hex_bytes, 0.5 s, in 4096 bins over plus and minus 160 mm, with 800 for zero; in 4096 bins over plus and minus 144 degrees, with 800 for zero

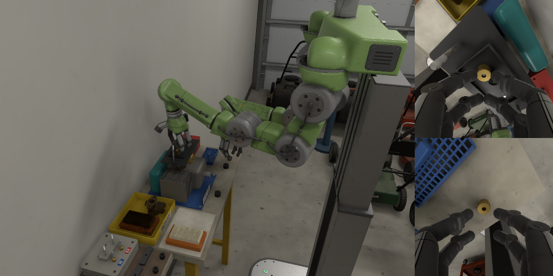R 122 869 1297, 9 99 -13, 82 0 57, 28, tips 19 -22 147, 18 22 147, -18 22 147, -18 -22 147. L -100 689 1083, 13 99 8, -56 1 83, 18, tips 19 17 146, 18 -17 146, -18 -8 144, -18 7 144. Base. Camera 1771, 0 51 86, 100 0 0

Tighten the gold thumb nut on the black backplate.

800800800800800800C718008008008008008008008008008008008008718C37EA76F7FE47FD438008128018007EB80180078281D80087681D800800800
